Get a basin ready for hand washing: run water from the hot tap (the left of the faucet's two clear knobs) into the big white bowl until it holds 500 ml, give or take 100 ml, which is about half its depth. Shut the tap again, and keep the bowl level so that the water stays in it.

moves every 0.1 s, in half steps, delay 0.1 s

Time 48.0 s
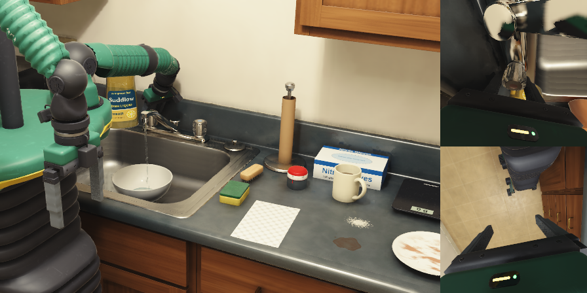C523 R435649510500600500546500589110e380529528 L438707788467587537426501433051e447622690

hold
hold
hold
hold
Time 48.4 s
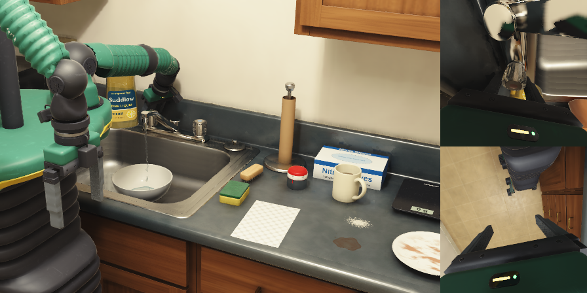C523 R435649510500600500546500589110e380529528 L438707788467587537426501433051e447622690

hold
hold
hold
hold
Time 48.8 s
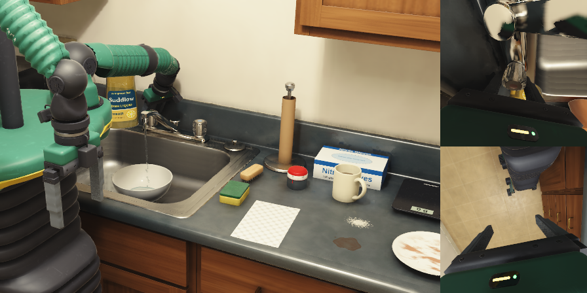C523 R435649510500600500546500589110e380529528 L438707788467587537426501433051e447622690

hold
hold
hold
hold
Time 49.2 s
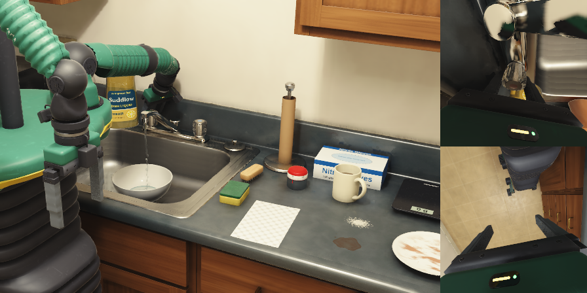C523 R435649510500600500546500589110e380529528 L438707788467587537426501432051e447622690

hold
hold
hold
hold
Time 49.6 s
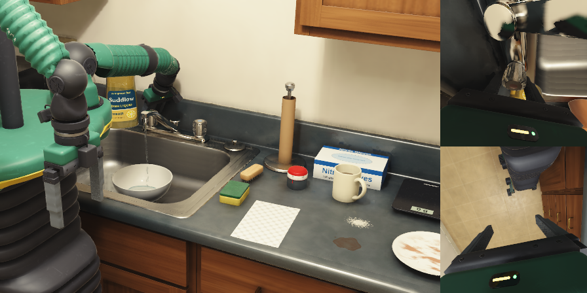C523 R435649510500600500546500589110e380529528 L438707788467587537426501432051e447622690

hold
hold
hold
hold
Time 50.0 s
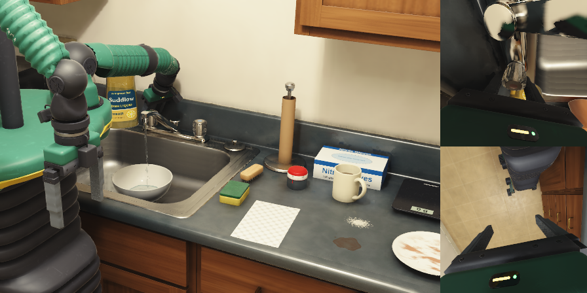C523 R435649510500600500546500589110e380529528 L438707788467587537426501432051e447622690

hold
hold
hold
hold
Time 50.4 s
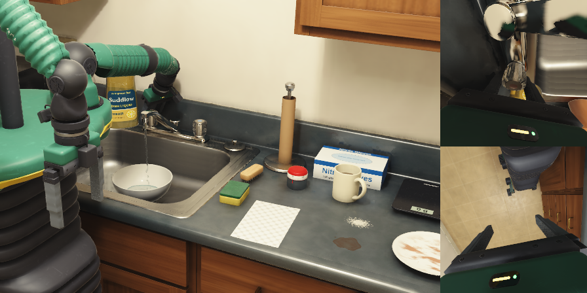C523 R435649510500600500546500589110e380529528 L438707788467587537426501432051e447622690

hold
hold
hold
hold
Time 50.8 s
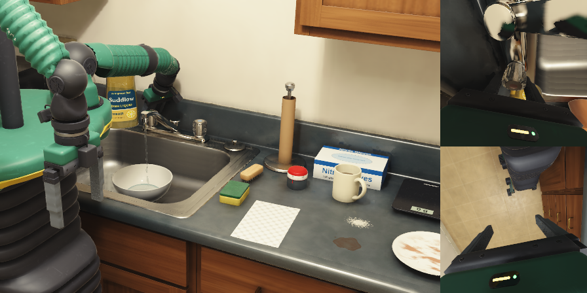C523 R435649510500600500546500589110e380529528 L438707788467587537426501432051e447622690

hold
hold
hold
hold
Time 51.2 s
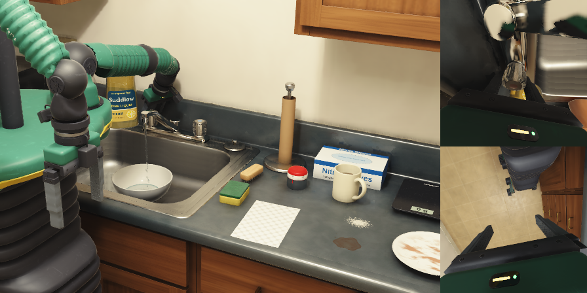C523 R435649510500600500546500589110e380529528 L438707788467587537426501432051e447622690

hold
hold
hold
hold
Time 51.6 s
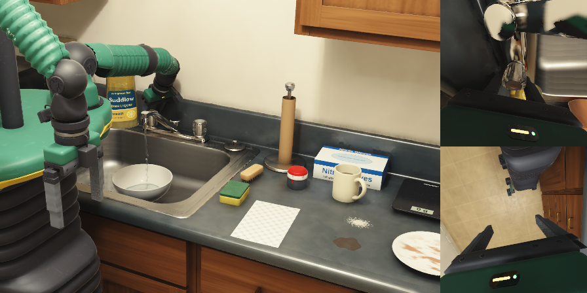C523 R435649510500600500546500589110e380529528 L438707788467587537426501432051e447622690

hold
hold
hold
hold
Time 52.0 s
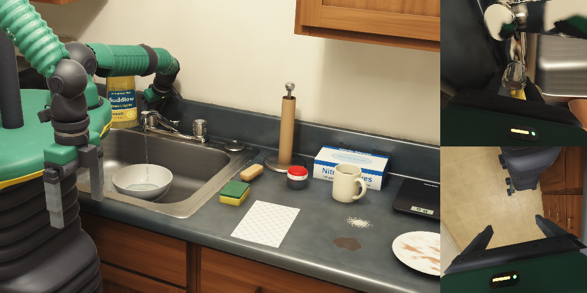C523 R435649510500600500546500589110e380529528 L438707788467587537426501432051e447622690

hold
hold
hold
hold
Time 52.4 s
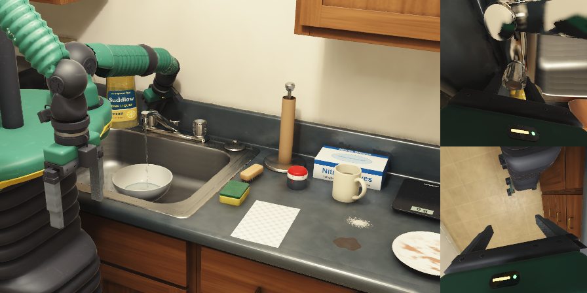C523 R435649510500600500546500589110e380529528 L438707788467587537426501432051e447622690

hold
hold
hold
hold
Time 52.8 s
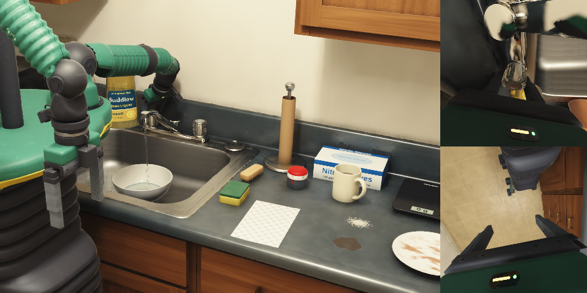C523 R435649510500600500546500589110e380529528 L438707788467587537426501432051e447622690

hold
hold
hold
hold
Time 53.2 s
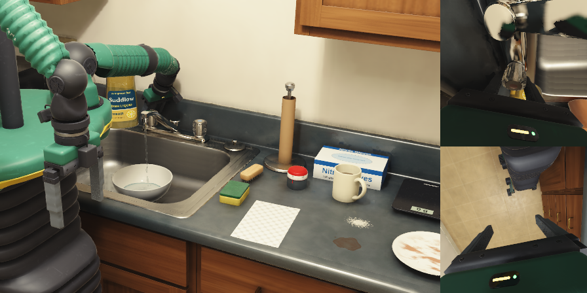C523 R435649510500600500546500589110e380529528 L438707788467587537426501432051e447622690

hold
hold
hold
hold
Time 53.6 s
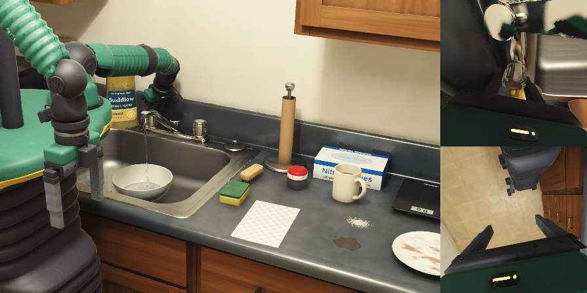C523 R435649510500600500546500589110e380529528 L438707788467587537426501432051e447622690

hold
hold
hold
hold
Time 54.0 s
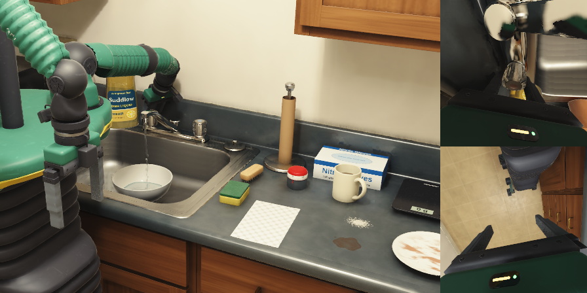C523 R435649510500600500546500589110e380529528 L438707788467587537426501432051e446622690

hold
hold
hold
hold
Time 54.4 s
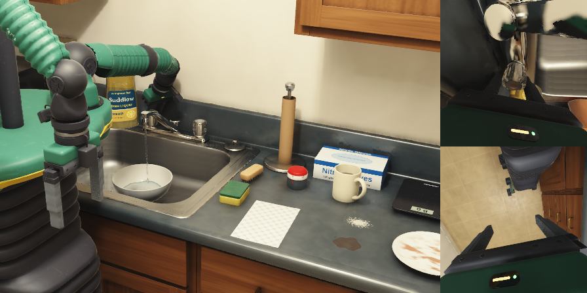C523 R435649510500600500546500589110e380529528 L438707788467587537427501432051e447622690

hold
hold
hold
hold
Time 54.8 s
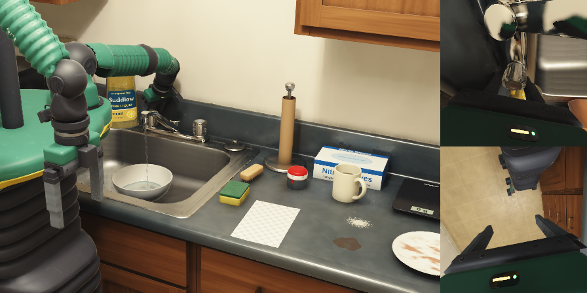C523 R435649510500600500546500589110e380529528 L438707788467587537427501432051e447622690

hold
hold
hold
hold
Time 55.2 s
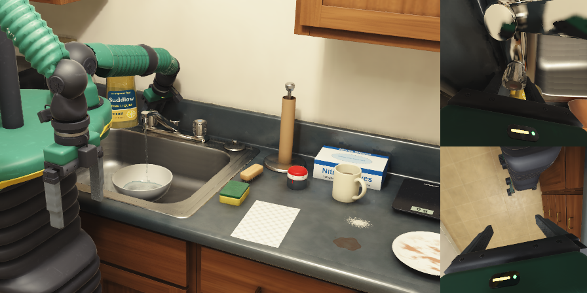C523 R435649510500600500546500589110e380529528 L438707788467587537427501432051e447622690

hold
hold
hold
hold
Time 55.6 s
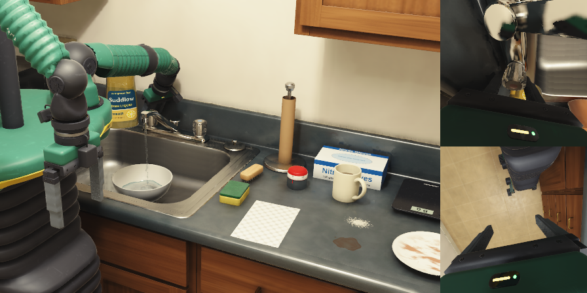C523 R435649510500600500546500589110e380529528 L438707788467587537427501432051e447622690

hold
hold
hold
hold
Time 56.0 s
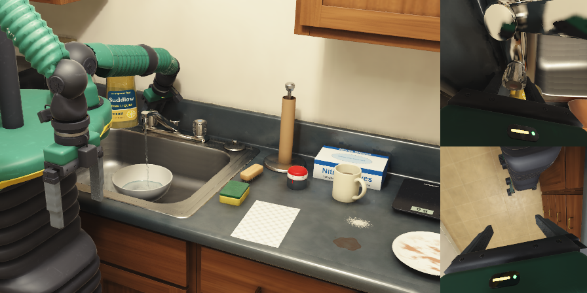C523 R435649510500600500546500589110e380529528 L438707788467587537427501432051e447622690

hold
hold
hold
hold
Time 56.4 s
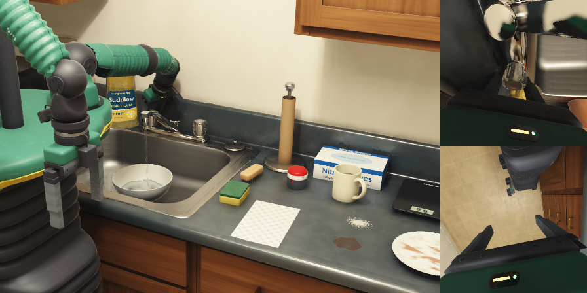C523 R435649510500600500546500589110e380529528 L438707788467587537427501432051e447622690

hold
hold
hold
hold
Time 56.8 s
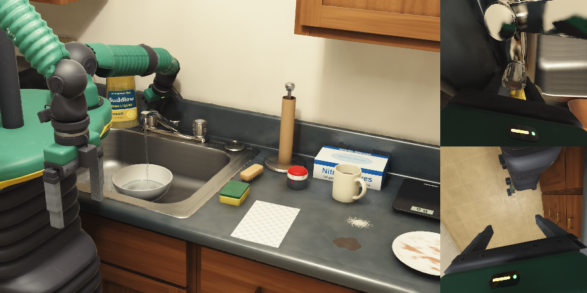C523 R435649510500600500546500589110e380529528 L438707788467587537427501432051e447622690

hold
hold
hold
hold
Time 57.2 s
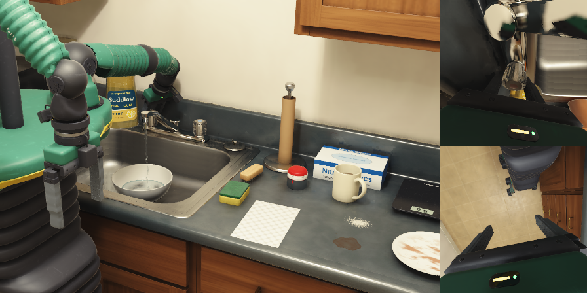C523 R435649510500600500546500589110e380529528 L438707788467587537427501432051e447622690

hold
hold
hold
hold
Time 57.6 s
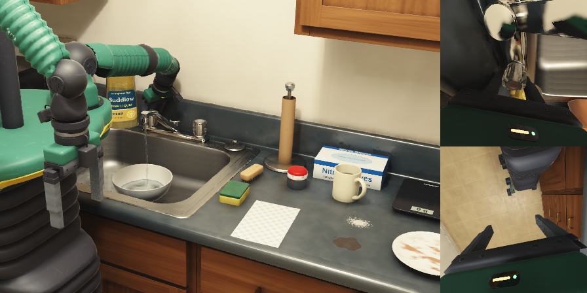C523 R435649510500600500546500589110e380529528 L438707788467587537427501432051e447622690

hold
hold
hold
hold
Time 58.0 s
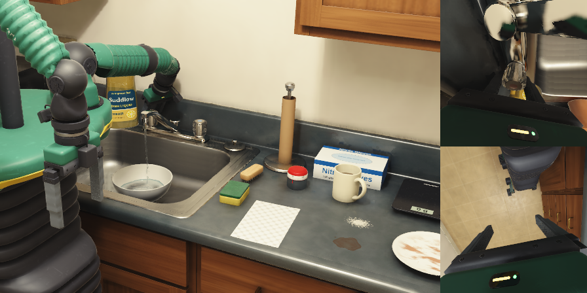C523 R435649510500600500546500589110e380529528 L438707788467587537427501432051e447622690

hold
hold
hold
hold
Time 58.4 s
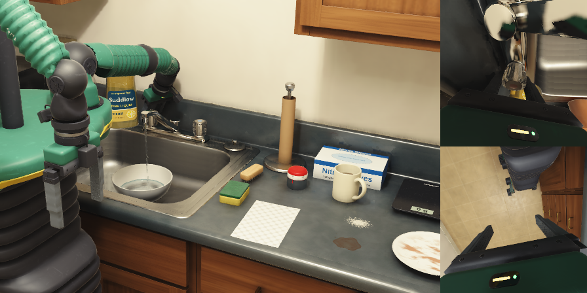C523 R435649510500600500546500589110e380529528 L438707788467587537427501432051e447622690

hold
hold
hold
hold
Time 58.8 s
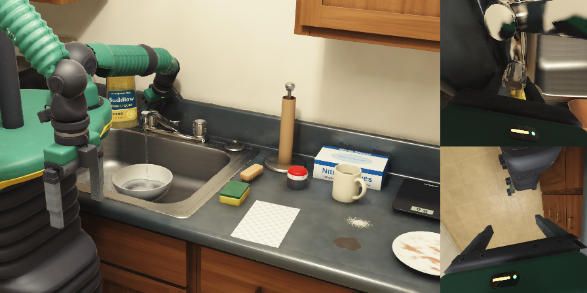C523 R435649510500600500546500589110e380529528 L438707788467587537427501432051e447622690

hold
hold
hold
hold
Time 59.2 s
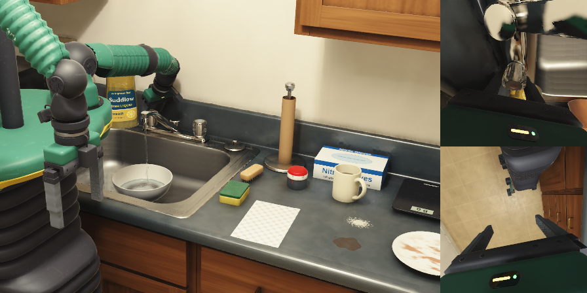C523 R435649510500600500546500589110e380529528 L438707788467587537427501432051e447622690

hold
hold
hold
hold
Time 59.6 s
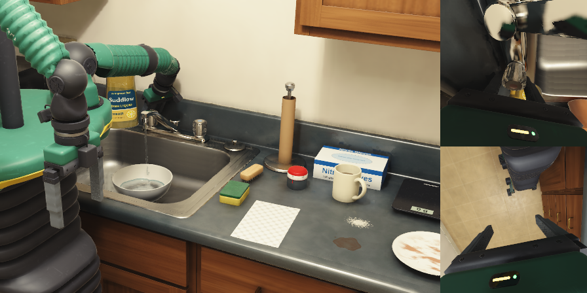C523 R435649510500600500546500589110e380529528 L438707788467587537427501432051e447622690

hold
hold
hold
hold
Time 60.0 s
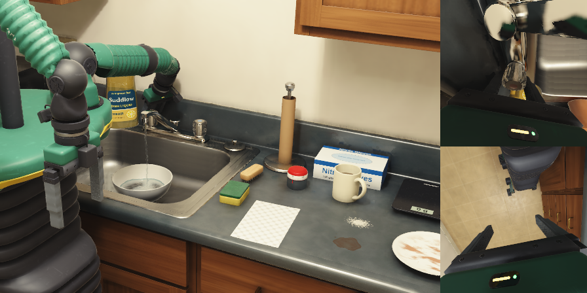C523 R435649510500600500546500589110e380529528 L438707788467587537427501432051e447622690

hold
hold
hold
hold
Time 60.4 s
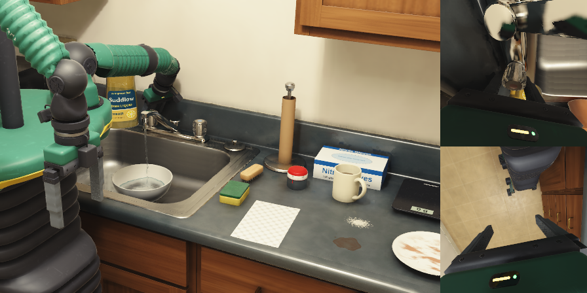C523 R435649510500600500546500589110e380529528 L438707788467587537427501432051e447622690

hold
hold
L506494503500510500500
L506494503500526500500
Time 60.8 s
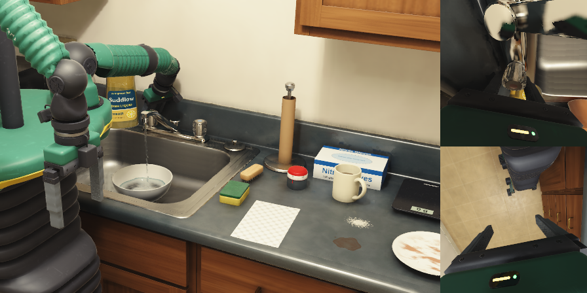C523 R435649510500600500546500589110e380529528 L438707788467587537426501432051e447622690

L509494505500538500500
L508494503502542500500
L506494503502542500500
L506494503500540500500
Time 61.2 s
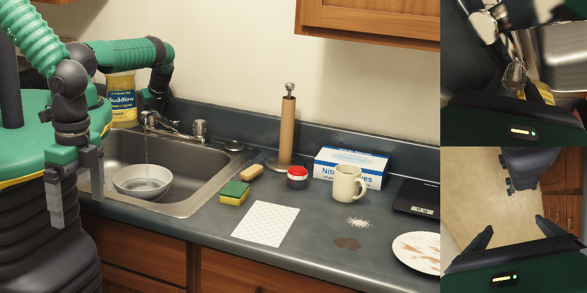C523 R435649510500600500546500589110e380529528 L439707788477587544412501453051e453615688

L506494501500540500500
L506494501500542498500
L506494501500542498500
L506494499500540498500
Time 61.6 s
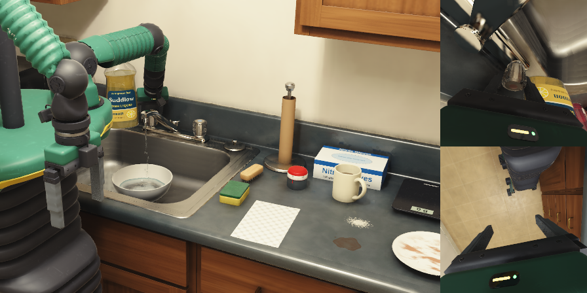C523 R435649510500600500546500589110e380529528 L440707789490587549402500480051e451605689

L506494499500540496500
L506494499500542496500
L504494498498542496500
L504494498498540496500
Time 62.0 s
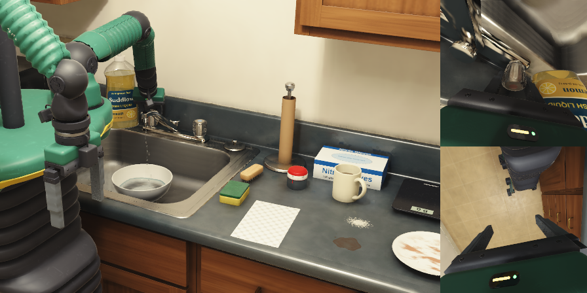C523 R435649510500600500546500589110e380529528 L442707789503586550400499509051e440597694

L504494498498540496500
L504494498498540496500
L502492498500534496500
L498494498500520498500
